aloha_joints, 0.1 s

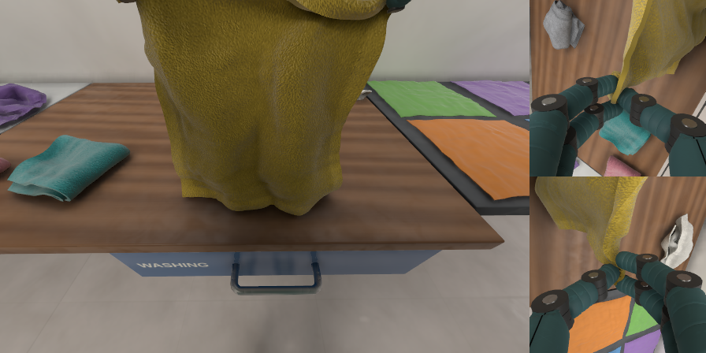R joints 94 54 -63 138 72 -100 90, 385 -98 1041, 49 0 -87, 86 19 48, 0, tips 0 -7 147, 12 6 148, -12 5 147. L joints 112 60 -83 138 -104 84 -64, 388 106 1046, 50 1 -87, -85 -19 -49, 0, tips 0 8 145, 12 -7 147, -12 -2 147. Torso joints 478. Base. Head 0 45. Camera 190 0 1033, 71 0 -71, 0 -100 0
[1.956, 1.052, -1.442, 2.414, -1.810, 1.466, -1.119, 0.00, 0.000, 0.008, 0.145, 0.012, -0.007, 0.147, -0.012, -0.002, 0.147, 1.633, 0.943, -1.092, 2.403, 1.261, -1.741, 1.576, 0.00, 0.000, -0.007, 0.147, 0.012, 0.006, 0.148, -0.012, 0.005, 0.147, 0.478, 0.000, 0.000, 0.000, 0.001, 0.785]

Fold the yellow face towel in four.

[1.914, 1.046, -1.475, 2.351, -1.859, 1.424, -1.188, 0.00, 0.000, -0.009, 0.137, 0.012, 0.008, 0.140, -0.012, 0.011, 0.140, 1.595, 0.940, -1.117, 2.329, 1.218, -1.698, 1.510, 0.00, 0.000, 0.012, 0.137, 0.012, -0.009, 0.140, -0.012, -0.010, 0.140, 0.477, 0.000, 0.000, 0.000, 0.001, 0.785]
